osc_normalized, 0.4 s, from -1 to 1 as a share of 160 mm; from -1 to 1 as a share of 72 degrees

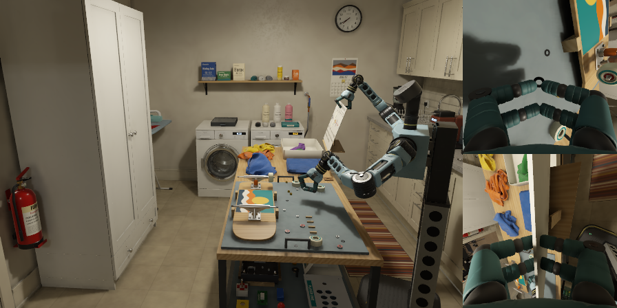R 483 -418 410, 42 13 -90, -86 -27 -44, 0, tips 19 -8 107, 19 5 108, -19 6 108, -19 -7 108. L 524 259 67, 58 17 -80, 82 -6 58, 4, tips 19 9 110, 19 -12 110, -19 -7 107, -19 6 107. Base. Camera 54 1954 738, 45 -85 -26, -88 -47 -1

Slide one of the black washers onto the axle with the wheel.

[0.000, -0.002, -0.001, 0.000, 0.000, 0.000, 1.00, 0.000, 0.006, -0.004, 0.000, 0.000, 0.000, 0.000, 0.000, 0.000, 0.000, 0.000, 0.000, 0.148, -0.082, 0.055, 0.029, -0.141, 0.028, 1.00, 0.000, 0.000, 0.000, 0.000, 0.000, 0.000, 0.000, 0.000, 0.000, 0.000, 0.000, 0.000, 0.000, 0.000, 0.000]
